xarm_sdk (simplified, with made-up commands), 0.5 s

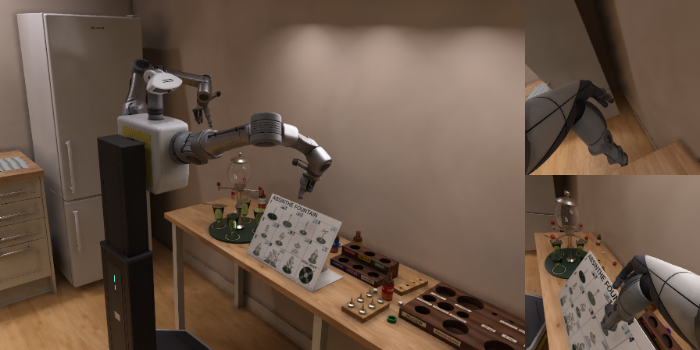R 433 -472 1132, -18 24 -95, 82 57 -1, 20, tips 16 26 122, 17 76 124, 7 47 80, -11 43 71. L 628 398 1282, 30 -2 -95, -9 -100 0, 99, tips 9 6 133, 26 -109 135, 7 -109 135, -11 -44 72. Base. Camera -955 -1605 1782, 68 67 -30, 70 -71 3
right.set_servo_cartesian([432.8, -472.0, 1131.7, -179.6, -17.6, 124.5])
right.set_gripper_position(161)
right.move_thumb(15.6, 25.6, 122.5)
right.move_index(17.0, 76.2, 123.9)
right.move_middle(7.0, 46.7, 80.5)
right.move_ring(-10.6, 43.2, 71.0)
left.set_servo_cartesian([627.9, 398.1, 1282.0, -179.8, -17.6, -5.0])
left.set_gripper_position(814)
left.move_thumb(9.3, 6.5, 133.4)
left.move_index(25.9, -109.0, 135.3)
left.move_middle(6.6, -109.0, 135.0)
left.move_ring(-10.8, -43.8, 71.6)
base.move(0.0, 0.0, 0.0)

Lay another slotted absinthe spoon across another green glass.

right.set_servo_cartesian([433.2, -470.0, 1132.1, -179.4, -17.5, 124.5])
right.set_gripper_position(162)
right.move_thumb(16.0, 25.5, 122.5)
right.move_index(16.9, 76.2, 123.9)
right.move_middle(7.1, 46.7, 79.7)
left.set_servo_cartesian([628.5, 400.3, 1281.0, -179.9, -17.6, -5.0])
left.set_gripper_position(816)
left.move_thumb(8.8, 7.1, 133.4)
left.move_middle(6.6, -108.9, 135.0)
left.move_ring(-10.8, -43.8, 71.7)
base.move(-1.6, -5.6, -3.0)
